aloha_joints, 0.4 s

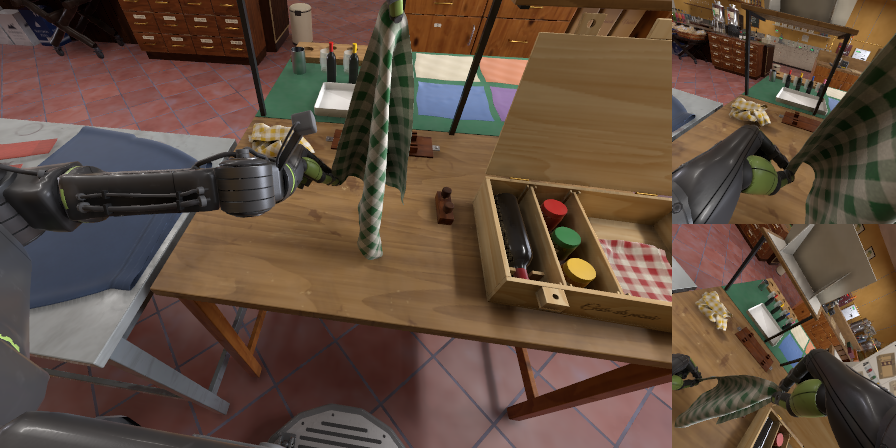R joints 131 5 -91 68 89 -97 47, 510 -1 434, 3 -26 -97, 99 12 -1, 0, tips 19 41 125, 19 51 126, 7 45 63, -10 43 56, -22 42 51. L joints 80 48 -87 125 27 -68 136, 517 79 159, 37 -64 -67, -86 -50 0, 0, tips 14 -40 125, 17 -52 126, 7 -45 63, -10 -43 56, -22 -42 51. Torso joints 365. Base. Head 8 50. Camera 99 12 529, 63 9 -77, 14 -99 0
[1.395, 0.833, -1.526, 2.189, 0.473, -1.181, 2.379, 0.00, 0.014, -0.040, 0.125, 0.017, -0.052, 0.126, 0.007, -0.045, 0.063, -0.010, -0.043, 0.056, -0.022, -0.042, 0.051, 2.288, 0.096, -1.594, 1.183, 1.554, -1.685, 0.825, 0.00, 0.019, 0.041, 0.125, 0.019, 0.051, 0.126, 0.007, 0.045, 0.063, -0.010, 0.043, 0.056, -0.022, 0.042, 0.051, 0.365, 0.000, 0.000, 0.000, 0.141, 0.873]

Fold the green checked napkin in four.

[1.495, 0.925, -1.534, 2.143, 0.672, -1.060, 2.155, 0.00, 0.017, -0.059, 0.118, 0.020, -0.034, 0.118, 0.007, -0.045, 0.063, -0.010, -0.043, 0.056, -0.021, -0.041, 0.051, 2.274, 0.146, -1.585, 1.226, 1.557, -1.677, 0.881, 0.00, 0.017, 0.060, 0.118, 0.020, 0.033, 0.117, 0.007, 0.045, 0.063, -0.010, 0.044, 0.056, -0.021, 0.042, 0.051, 0.364, 0.000, 0.000, 0.000, 0.142, 0.873]
